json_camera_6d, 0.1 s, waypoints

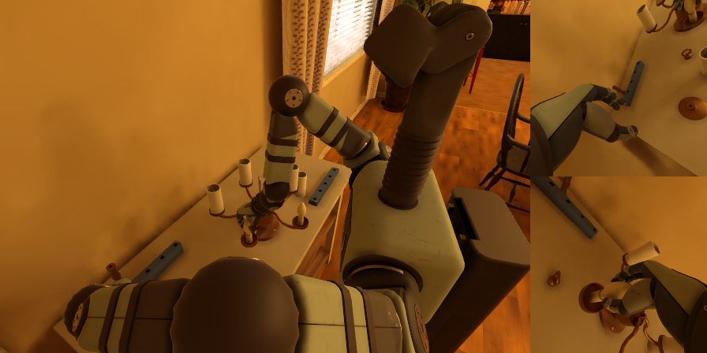R -56 167 914, 4 79 61, -77 -37 52, 25, tips 13 20 104, 20 57 105, 5 58 105, -8 36 47. L -267 276 564, 3 81 59, 49 50 -71, 42, tips 13 -12 104, 20 -66 106, 5 -67 106, -8 -34 55. Base. Camera 1642, -2 -80 -60
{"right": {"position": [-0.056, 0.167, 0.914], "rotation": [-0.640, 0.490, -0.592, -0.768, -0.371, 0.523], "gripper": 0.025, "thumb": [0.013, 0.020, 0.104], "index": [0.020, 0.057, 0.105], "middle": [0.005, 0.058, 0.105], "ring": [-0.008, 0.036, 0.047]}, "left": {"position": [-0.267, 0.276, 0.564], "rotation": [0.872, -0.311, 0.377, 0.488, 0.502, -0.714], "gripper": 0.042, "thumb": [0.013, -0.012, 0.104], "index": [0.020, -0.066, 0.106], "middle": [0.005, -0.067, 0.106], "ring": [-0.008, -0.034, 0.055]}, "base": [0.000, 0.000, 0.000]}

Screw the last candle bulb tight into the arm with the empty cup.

{"right": {"position": [-0.057, 0.166, 0.914], "rotation": [-0.922, 0.265, -0.283, -0.385, -0.553, 0.739], "gripper": 0.011, "thumb": [0.014, 0.034, 0.101], "index": [0.019, 0.051, 0.103], "middle": [0.005, 0.052, 0.103], "ring": [-0.008, 0.035, 0.048]}, "left": {"position": [-0.268, 0.276, 0.564], "rotation": [0.872, -0.311, 0.377, 0.488, 0.502, -0.714], "gripper": 0.042, "thumb": [0.014, -0.012, 0.105], "index": [0.020, -0.066, 0.106], "middle": [0.005, -0.067, 0.106], "ring": [-0.008, -0.034, 0.056]}, "base": [0.000, 0.000, 0.000]}
